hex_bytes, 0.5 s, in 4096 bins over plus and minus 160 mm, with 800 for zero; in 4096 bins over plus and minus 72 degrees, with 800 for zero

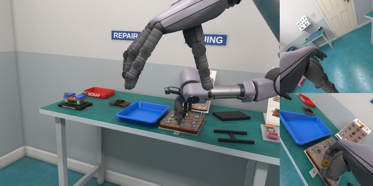R 182 363 964, 0 100 -1, 4 1 100, 34, tips 14 22 124, 23 72 125, 5 71 125, -11 41 61, -27 39 54. L 49 73 363, 0 100 0, 100 0 -7, 96, tips 15 12 123, 26 -105 124, 5 -106 125, -16 -106 122, -40 -102 103. Base. Camera 421, 1 25 97, 100 -4 0

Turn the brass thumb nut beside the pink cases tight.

7E97FB7FF8067FB16DA8B8008008007FA7E48008008008008027F18358047F3838800800800800800800000800800800800800800800800800800800800800800800800800800
